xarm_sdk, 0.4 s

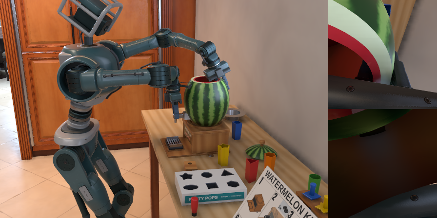R 408 54 170, 10 3 -99, 26 -97 -1, 21. L 633 114 288, 42 11 -90, 87 23 43, 22. Base. Camera 477 -1533 750, -8 94 -33, 100 8 -1
right.set_servo_cartesian([407.8, 53.6, 170.2, -179.7, -6.0, 14.9])
right.set_gripper_position(163)
left.set_servo_cartesian([633.0, 113.7, 288.2, 154.5, -0.1, 104.8])
left.set_gripper_position(168)
base.move(0.0, 0.0, 0.0)

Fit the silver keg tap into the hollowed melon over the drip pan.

right.set_servo_cartesian([410.5, 52.5, 170.3, -179.9, -7.5, 14.8])
right.set_gripper_position(4)
left.set_servo_cartesian([632.0, 113.7, 290.2, 156.8, 0.0, 105.2])
left.set_gripper_position(0)
base.move(0.1, 0.0, 0.0)
